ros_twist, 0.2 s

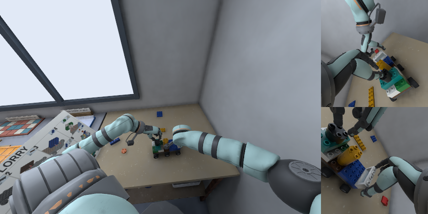R 430 231 88, 15 -12 -98, 69 73 1, 50, tips 12 -3 104, 12 82 105, 5 36 62. L 345 314 119, 19 -17 -97, -74 62 -26, 6, tips 15 -24 106, 13 -48 106, 5 -36 62. Base. Head 40 35. Camera 104 59 622, 58 52 -63, 64 -77 -5

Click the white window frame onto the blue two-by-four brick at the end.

right_twist: {linear: {x: -0.075, y: 0.000, z: 0.110}, angular: {x: 0.06, y: 0.06, z: 0.00}}
right_gripper: {position: 0.050}
right_thumb: {thumb_x: 0.000, thumb_y: 0.000, thumb_z: 0.000}
right_index: {index_x: 0.000, index_y: 0.000, index_z: 0.000}
right_middle: {middle_x: 0.000, middle_y: 0.000, middle_z: 0.000}
left_twist: {linear: {x: -0.008, y: 0.140, z: 0.015}, angular: {x: 0.05, y: 0.10, z: 0.36}}
left_gripper: {position: 0.024}
left_thumb: {thumb_x: -0.007, thumb_y: 0.034, thumb_z: -0.005}
left_index: {index_x: -0.003, index_y: -0.051, index_z: 0.000}
left_middle: {middle_x: 0.000, middle_y: 0.000, middle_z: 0.000}
cmd_vel: {linear: {x: 0.000, y: 0.000}, angular: {z: 0.00}}
head: {pan: 0.00, tilt: 0.00}
